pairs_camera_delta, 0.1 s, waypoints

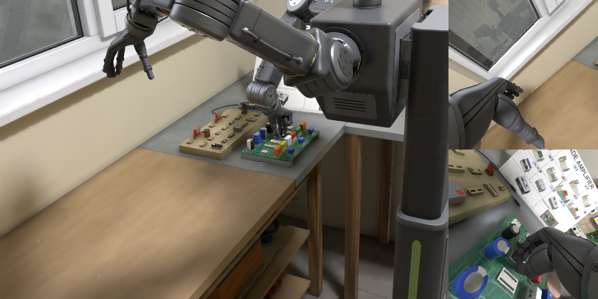R 180 -50 1774, 19 90 39, 49 -43 76, 13, tips 12 26 104, 19 52 105, 5 50 104, -8 36 49, -18 34 44. L -206 -172 1243, 9 89 44, 86 16 -49, 81, tips 13 10 103, 18 -89 104, 3 -90 105, -11 -90 102, -24 -88 86. Base. Camera 796, -9 -89 -44

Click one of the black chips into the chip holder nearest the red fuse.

R: position x=-1 y=-10 z=-6 rotation rx=+2.3 ry=-2.6 rz=+4.7 grip=+3 thumb thumb_x=+0 thumb_y=-1 thumb_z=+0 index index_x=+0 index_y=+2 index_z=+0 middle middle_x=+0 middle_y=+2 middle_z=+1 ring ring_x=+0 ring_y=+0 ring_z=+1 little little_x=+0 little_y=+0 little_z=+1 | L: position x=+0 y=+0 z=+0 | base forward=+0 left=+0 turn_left=+0.0
